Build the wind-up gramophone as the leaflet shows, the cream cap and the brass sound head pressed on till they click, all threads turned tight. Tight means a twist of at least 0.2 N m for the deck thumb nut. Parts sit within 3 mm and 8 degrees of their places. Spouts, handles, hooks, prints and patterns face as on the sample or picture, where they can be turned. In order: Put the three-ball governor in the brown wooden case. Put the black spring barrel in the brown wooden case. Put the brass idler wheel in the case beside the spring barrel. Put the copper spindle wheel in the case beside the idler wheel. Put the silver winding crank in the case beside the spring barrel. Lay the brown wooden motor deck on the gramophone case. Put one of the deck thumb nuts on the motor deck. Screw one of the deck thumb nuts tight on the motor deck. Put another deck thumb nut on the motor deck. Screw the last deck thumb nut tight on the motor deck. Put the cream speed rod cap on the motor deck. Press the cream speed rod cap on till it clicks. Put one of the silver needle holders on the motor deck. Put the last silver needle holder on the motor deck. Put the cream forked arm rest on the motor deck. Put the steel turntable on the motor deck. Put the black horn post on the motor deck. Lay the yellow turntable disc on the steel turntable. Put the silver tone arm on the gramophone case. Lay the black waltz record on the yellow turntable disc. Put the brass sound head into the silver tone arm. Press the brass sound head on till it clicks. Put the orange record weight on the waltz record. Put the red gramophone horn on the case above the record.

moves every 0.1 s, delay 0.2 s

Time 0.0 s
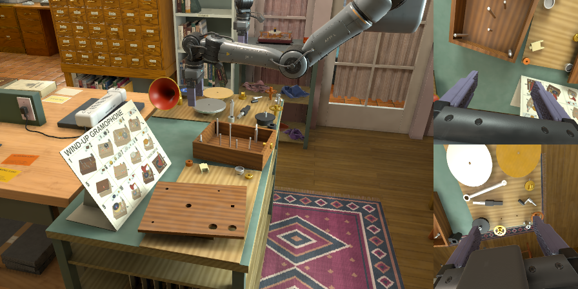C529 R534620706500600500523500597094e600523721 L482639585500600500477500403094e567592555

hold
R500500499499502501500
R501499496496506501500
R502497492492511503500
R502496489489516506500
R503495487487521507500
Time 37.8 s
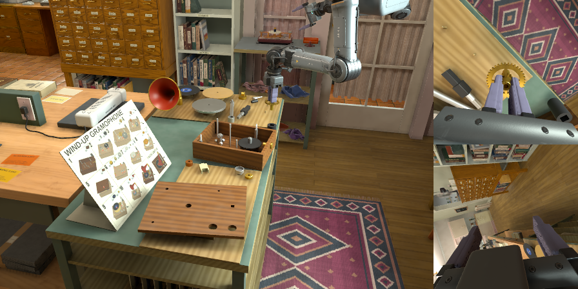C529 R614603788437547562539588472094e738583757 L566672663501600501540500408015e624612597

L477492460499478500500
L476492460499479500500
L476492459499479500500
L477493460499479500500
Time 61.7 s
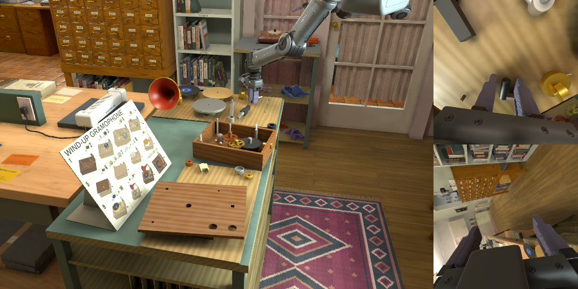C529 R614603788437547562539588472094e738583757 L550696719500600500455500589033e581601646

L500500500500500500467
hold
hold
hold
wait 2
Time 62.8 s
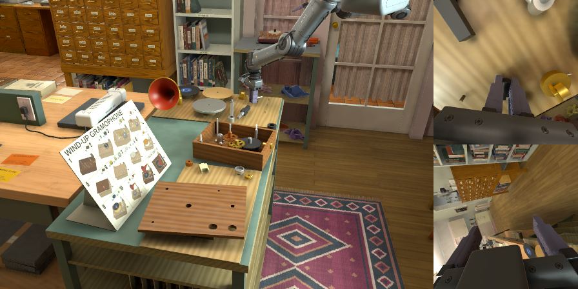C529 R614603788437547562539588472094e738583757 L550696719500600500455500589015e581601646

L500469500
L500458500
L500451500
L500449500
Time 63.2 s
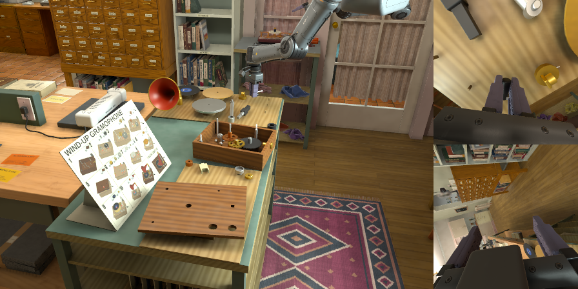C529 R614603788437547562539588472094e738583757 L551685719500600500455499589015e583603643

L500451500
L500462500
L500476500
L500488500
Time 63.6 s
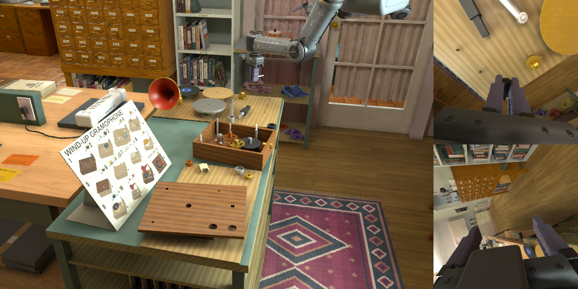C529 R614603788437547562539588472094e738583757 L550664719499600501455499589015e592606644

hold
hold
L500500500
B500501501
B498507508
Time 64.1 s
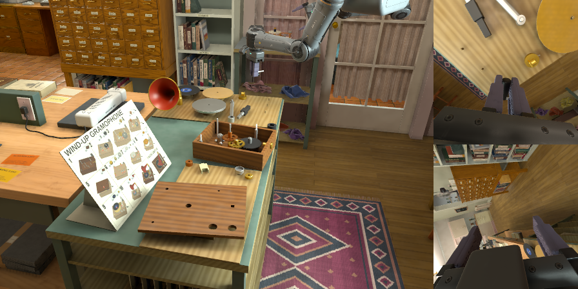C529 R614603788437547562539588472094e738583757 L550659718500600500455500589015e595606647

B495517520
B491529534
B488540547
B485549558
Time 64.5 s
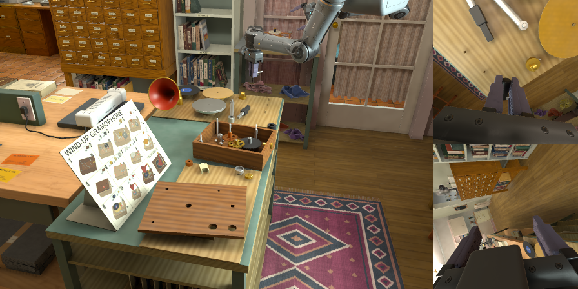C529 R609603784436547560540588474094e733583756 L548659713500600500452500588015e594606642

B483556566
B481559570
B480559571
B481558569
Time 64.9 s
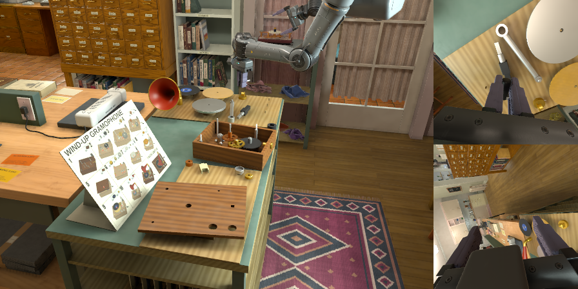C529 R578603753426547549544588481094e706583747 L530659673500600500438500579015e588606611

B483554564
B485547556
B488538545
B492528533
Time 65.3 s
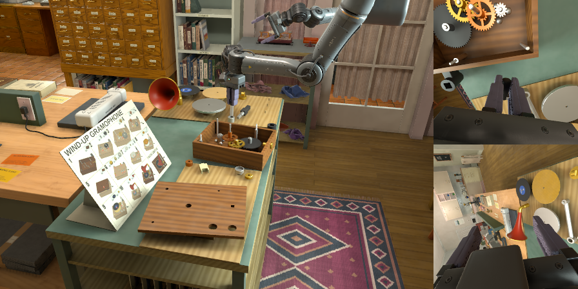C529 R548603708418547532547588490094e675583729 L518659619500600500423500564015e588606572

B496516519
hold
hold
L506501501500496500500 B500500500
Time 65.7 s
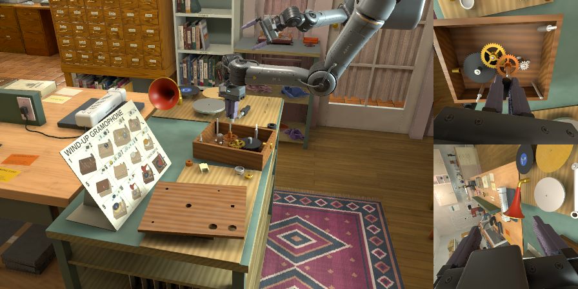C529 R537603683415547523547588495094e661583717 L516659591500600500417500555015e591606552

L512503497500491500500
L521505494500484500500
L529507496500477500500
L534508496500474500500
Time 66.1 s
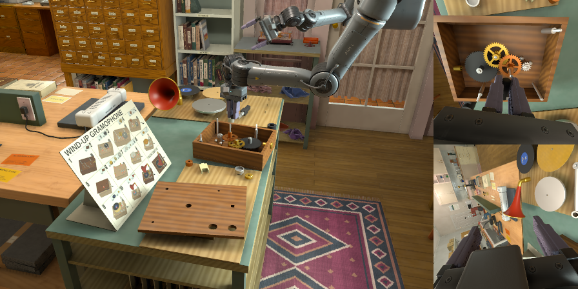C529 R537603683415547523547588495094e661583717 L519660591500600500413500550015e594607551

L535509493500473500500
L535508494500472500500
L535508495500472499500
L535509494501473499500
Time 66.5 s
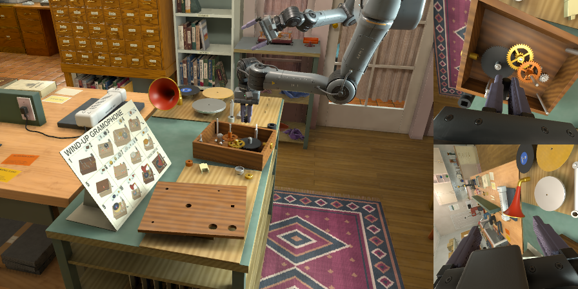C529 R537603683415547523548588495094e661583717 L533663589499600500401499514015e608612547

L535509494501473500500
L536508494500472500500
L536508494500473500500
L535508494500473499500
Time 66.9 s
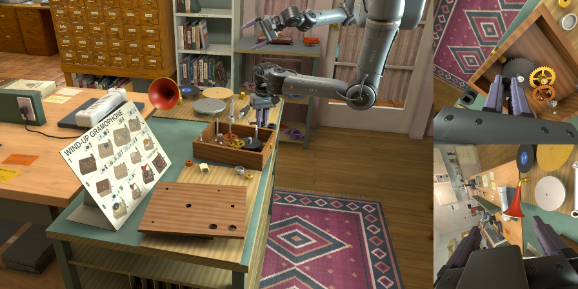C529 R537603683415547523548588495094e660583717 L548667586500600500404500472015e623614539

L535508494500472499500
L535508494500472500500
L535509494500473500500
L533513494500474500500
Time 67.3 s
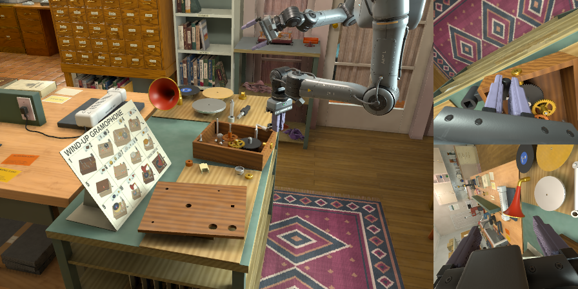C529 R537603683415547523548588495094e661583717 L564670584500600500424500435015e634613528

L530516495500477500500
L522515496500483500500
L513512498501489500500
L505507500
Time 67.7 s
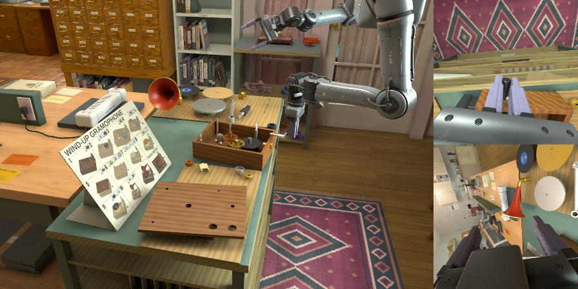C529 R537603683415547523548588495094e661583717 L579676581500600500455500411015e639611515

L502503500500499500500
hold
hold
L499503500500500499500
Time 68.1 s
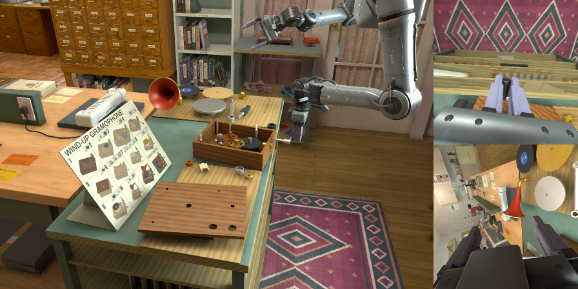C529 R537603683415547523547588495094e660583717 L582679581500600501464500407015e639610512

L499507500
L498512500
L496515499500500499500
L495512500
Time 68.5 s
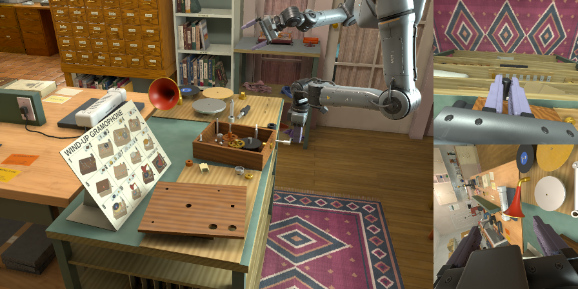C529 R537603683415547523547588495094e660583717 L582681581501600500464501407015e639610513

L495507502
L494503501
L494501502501500500500
L496500502
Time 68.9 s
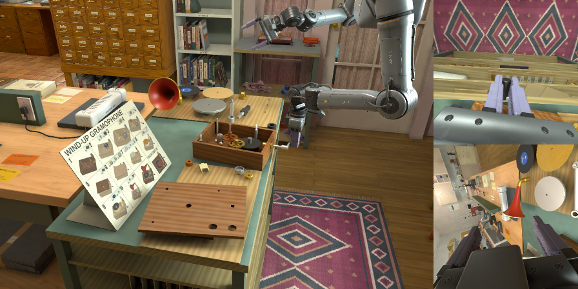C529 R537603683415547523547588495094e660583717 L580686581502600500464501407015e638611515

L495500502
L495500502500501500500
hold
hold
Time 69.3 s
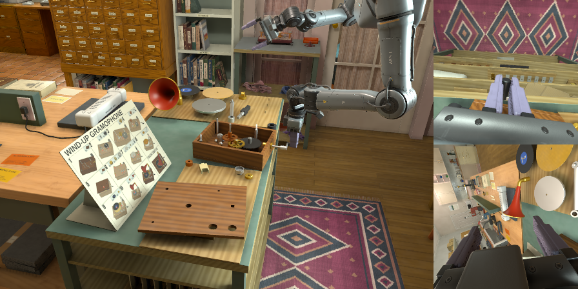C529 R537603683415547523548588495094e661583717 L579686581502600501465501406015e638611516

hold
hold
hold
L498500501
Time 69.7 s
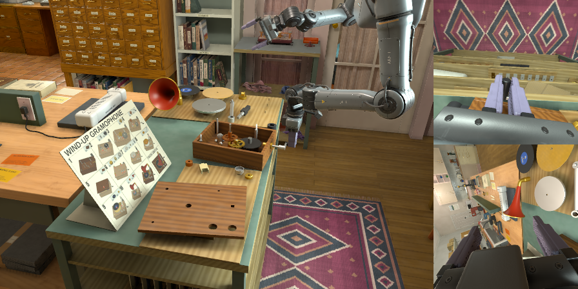C529 R537603683415547523547588495094e660583717 L578686582502600501464501407015e637611517

L495500502
L491500504
L488500506
L488500506
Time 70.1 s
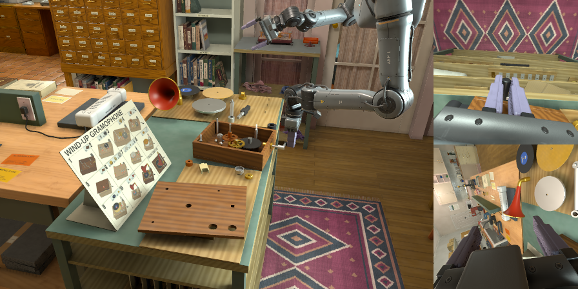C529 R537603683415547523547588495094e660583717 L577686582502600501464501407015e637611518

L490500504
L493500503
L496500502
hold
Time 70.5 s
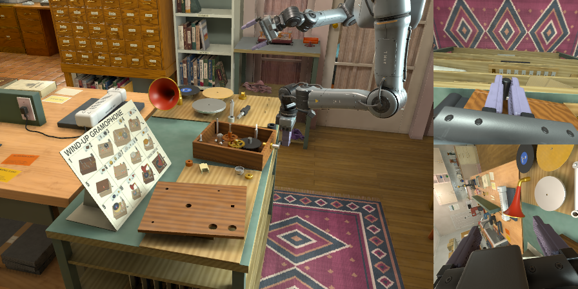C529 R537603683415547523547588495094e660583717 L572686584502600501464501407015e634613521

hold
L498500501500501500509
hold
L499500501
hold
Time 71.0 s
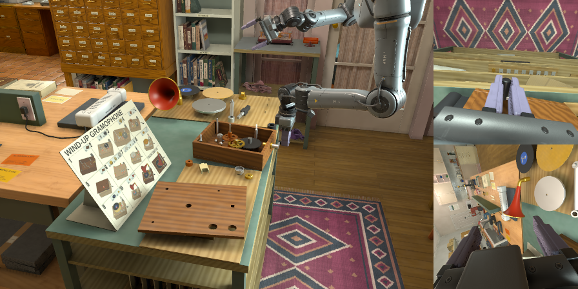C529 R537603683415547523548588495094e660583717 L571686584502600500464501407015e633613522

L499500501501500500509
hold
L499500500500500500509
hold
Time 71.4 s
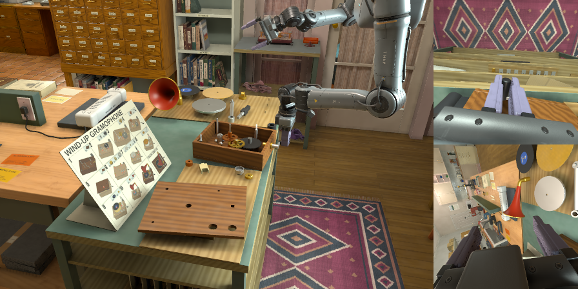C529 R537603683415547523548588495094e660583717 L571686584502600501464501407016e633613522

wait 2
L499501500
L499503500
L499506500
L499508499501500500509
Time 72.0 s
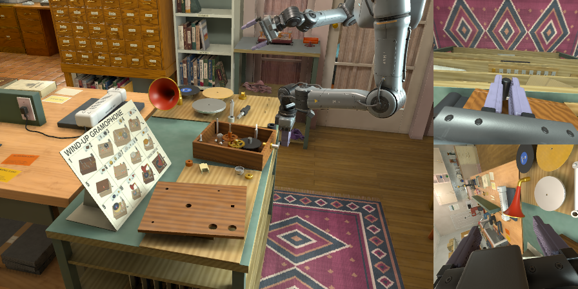C529 R537603683415547523548588495094e660583717 L571687584502600500464501407016e633613522

L499509499
L499509498
L498509497
L498509496500500500510
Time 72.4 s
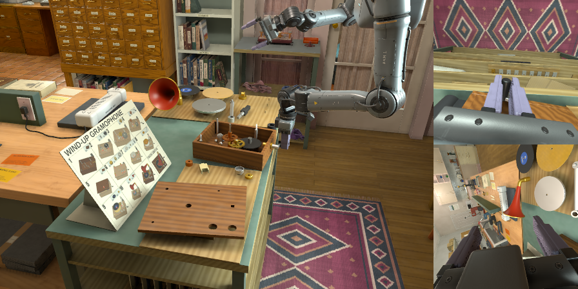C529 R537603683415547523547588495094e660583717 L571690584502600501464502407016e633613522

L498508495500500500505
L498507495
L498507495
L498507494
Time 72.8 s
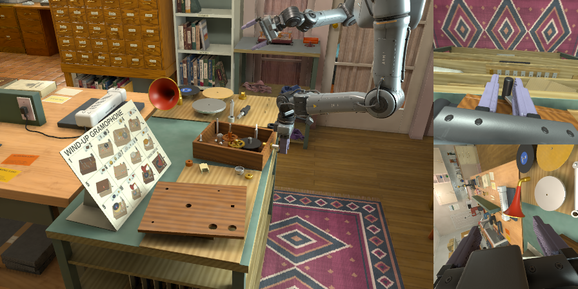C529 R537603683415547523547588495094e660583717 L570694582502600501464502407026e632613522

L497506493
L497505492
L497504492
L497503493
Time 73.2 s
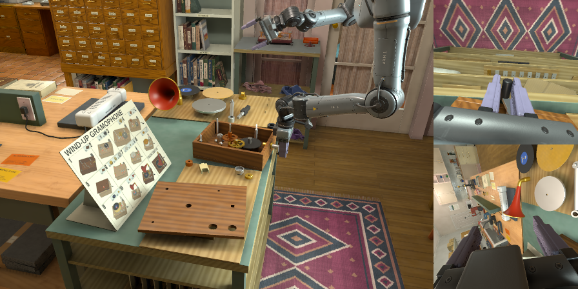C529 R537603683415547523547588495094e660583717 L569697579502600501464502407021e632613522

L498501495
L499500496
hold
hold
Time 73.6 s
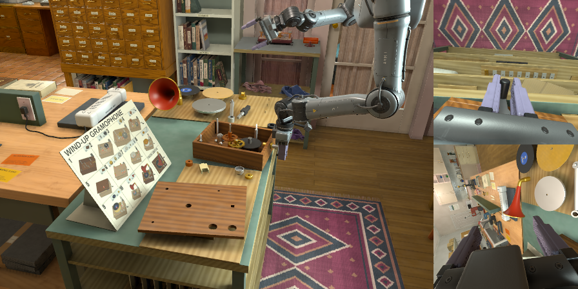C529 R537603683415547523547588495094e660583717 L568697576502600501464502407021e632613521

L500500500500500500497
L500500500500500500496
hold
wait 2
L500500500500500500497
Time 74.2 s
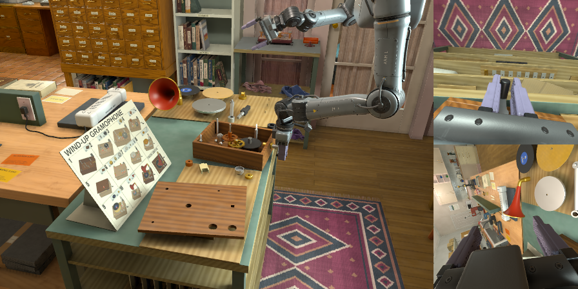C529 R537603683415547523547588495094e660583717 L568697576502600501464502407018e633613521

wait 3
L499500500
L499500501500500500496
L498500501500500500509
L497500501
L496500502
hold
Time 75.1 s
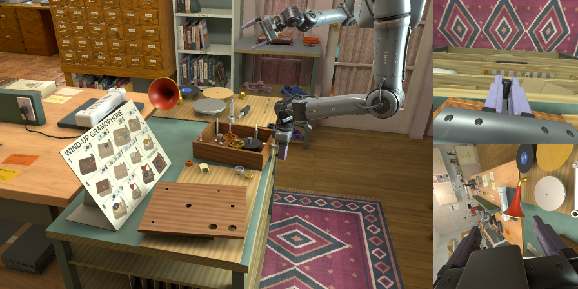C529 R537603683415547523548588495094e660583717 L568697576502600501464502407015e633613521

hold
L497500502500500500500
hold
hold
L496500502500500501514
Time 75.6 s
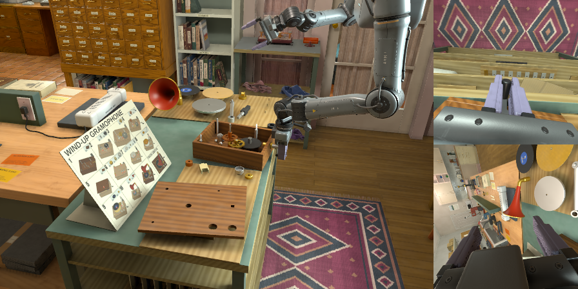C529 R537603683415547523548588495094e661583717 L568697576502600501464502407016e632613522

hold
hold
hold
hold
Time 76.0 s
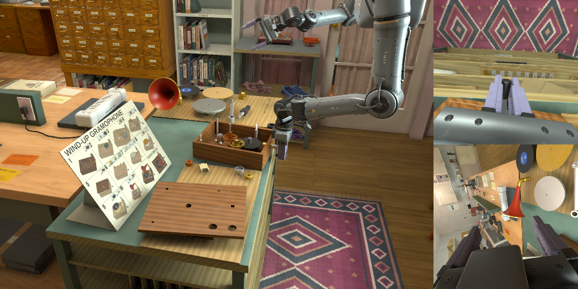C529 R537603683415547523548588495094e660583717 L568697576502600500464501407016e632613522

hold
L502498499
L502495499
L502490499
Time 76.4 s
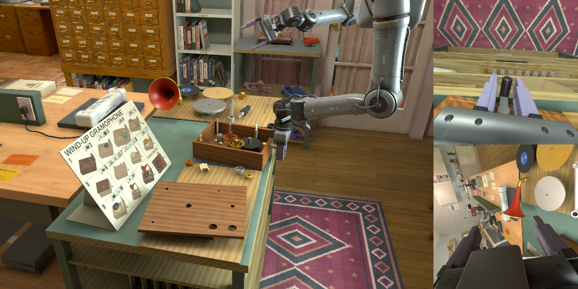C529 R537603683415547523547588495094e660583717 L567697577502600501464501407030e631613522

L503483498
L504478498
L505476497
L501478491498503501500
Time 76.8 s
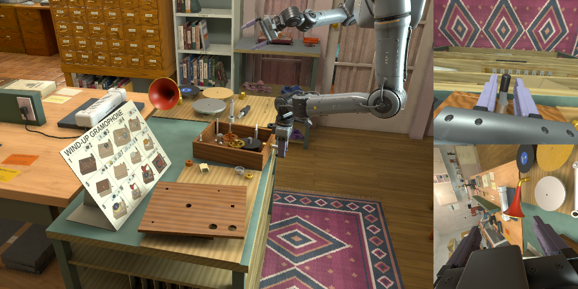C529 R537603683415547523547588495094e660583717 L568691576502600501464501407030e634612521

L495483479494507502500
L489488467490511504540
L484493457488515507540
L481497452486517509540
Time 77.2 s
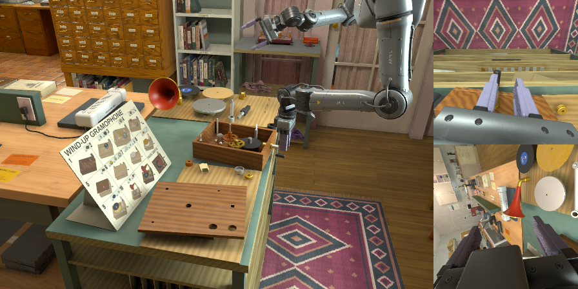C529 R537603683415547523547588495094e661583717 L567683570499600495457495410030e636611517

L480498451486517509540
L479497452487517510540
L479497453489517511540
L480497455490516511530
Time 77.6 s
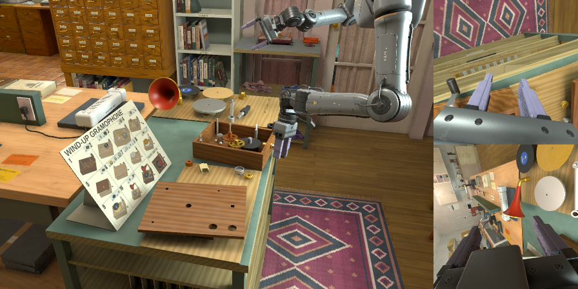C529 R537603683415547523547588495094e661583717 L559681549482596477439471427053e623606495

L483497462491514510500
L486498467493512509500e456461477
L488499468494512508500e465467485
L489499468494512508500e471473491
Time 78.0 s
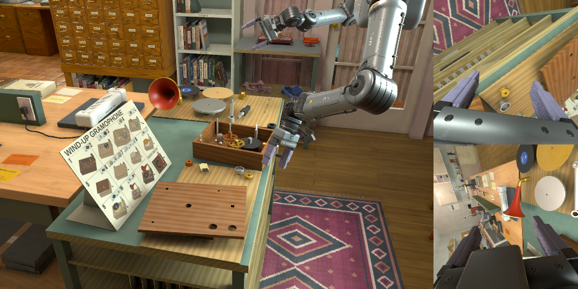C529 R537603683415547523547588495094e661583717 L551679531461587470431450448090e600588475

L487498468494511509500e479480495
L485497465494513511500e486486497
L483497460494515514500
L480495456495517516500
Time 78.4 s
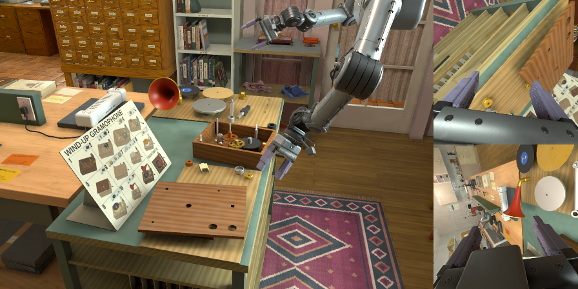C529 R537603683415547523547588495094e660583717 L545679517444578471431437465090e588576470

L480494456495517516500
L480494456496517517500
L481495458498517517500
L482495458499517516500
